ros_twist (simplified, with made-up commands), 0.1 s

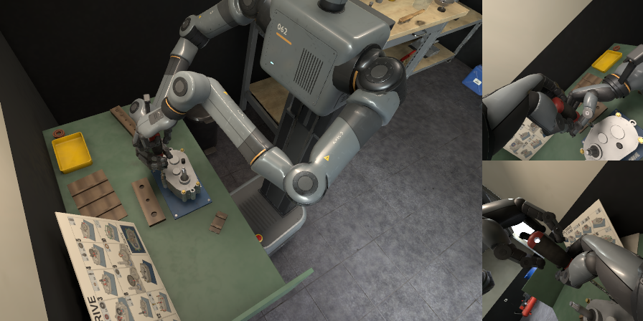R 504 -90 1084, -31 95 -1, 95 31 0, 4, tips 17 37 123, 24 57 125, 6 57 125, -14 57 121. L 514 -116 1138, -1 0 -100, -95 31 1, 37, tips 17 -20 123, 26 -73 125, 6 -73 124, -13 -40 67. Base. Camera 698 392 1807, -42 -39 -82, -77 62 10

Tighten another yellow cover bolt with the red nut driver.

right_twist: {linear: {x: 0.000, y: 0.000, z: 0.000}, angular: {x: 0.00, y: 0.00, z: 0.00}}
right_gripper: {position: 0.004}
right_thumb: {thumb_x: 0.000, thumb_y: 0.000, thumb_z: 0.000}
right_index: {index_x: 0.000, index_y: 0.000, index_z: 0.000}
right_middle: {middle_x: 0.000, middle_y: 0.000, middle_z: 0.000}
right_ring: {ring_x: 0.000, ring_y: 0.000, ring_z: 0.000}
left_twist: {linear: {x: -0.003, y: 0.003, z: 0.004}, angular: {x: -0.01, y: 0.01, z: -0.07}}
left_gripper: {position: 0.030}
left_thumb: {thumb_x: 0.000, thumb_y: -0.020, thumb_z: 0.000}
left_index: {index_x: -0.002, index_y: 0.015, index_z: 0.000}
left_middle: {middle_x: 0.000, middle_y: 0.025, middle_z: 0.000}
left_ring: {ring_x: 0.000, ring_y: 0.000, ring_z: 0.000}
cmd_vel: {linear: {x: 0.000, y: 0.000}, angular: {z: 0.00}}
